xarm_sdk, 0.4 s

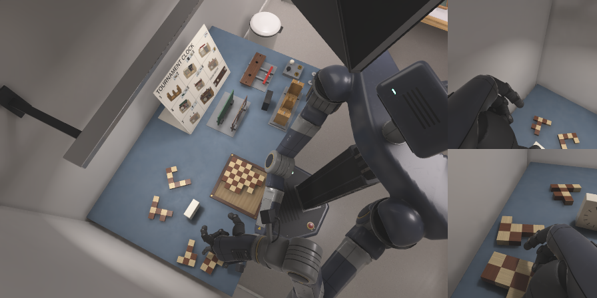R 558 200 42, 39 41 -83, 72 -69 0, 61, tips 15 -5 124, 15 98 125, 7 44 74, -10 40 66, -21 39 59. L 521 102 502, 13 -63 -77, -98 -20 0, 39, tips 15 -10 124, 16 -83 125, 6 -44 74, -10 -40 66, -22 -40 59. Base. Camera 538 155 1208, -11 -33 -94, -97 24 2
right.set_servo_cartesian([558.0, 200.5, 41.5, -179.9, -34.3, 46.4])
right.set_gripper_position(537)
right.move_thumb(14.6, -4.9, 124.4)
right.move_index(15.1, 97.7, 125.0)
right.move_middle(6.6, 43.9, 74.0)
right.move_ring(-9.9, 40.0, 65.9)
right.move_little(-21.0, 39.1, 59.4)
left.set_servo_cartesian([521.3, 101.9, 502.2, 179.9, -39.9, -78.5])
left.set_gripper_position(341)
left.move_thumb(14.8, -9.9, 124.2)
left.move_index(15.5, -83.4, 125.4)
left.move_middle(6.4, -43.5, 74.1)
left.move_ring(-10.1, -40.1, 65.9)
left.move_little(-21.6, -39.5, 59.3)
base.move(0.0, 0.0, 0.0)

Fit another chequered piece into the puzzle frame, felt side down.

right.set_servo_cartesian([557.5, 200.0, 33.5, -179.9, -34.3, 46.4])
right.set_gripper_position(473)
right.move_thumb(14.6, 0.1, 124.4)
right.move_index(15.0, 91.7, 125.0)
right.move_middle(6.6, 44.0, 74.0)
right.move_ring(-9.9, 40.0, 65.1)
right.move_little(-21.6, 39.2, 58.9)
left.set_gripper_position(344)
left.move_thumb(14.9, -9.5, 124.2)
left.move_index(15.5, -83.6, 125.4)
left.move_middle(6.4, -43.4, 73.7)
left.move_ring(-10.2, -40.0, 65.8)
left.move_little(-21.0, -39.7, 58.8)
base.move(-0.1, 0.0, 0.0)
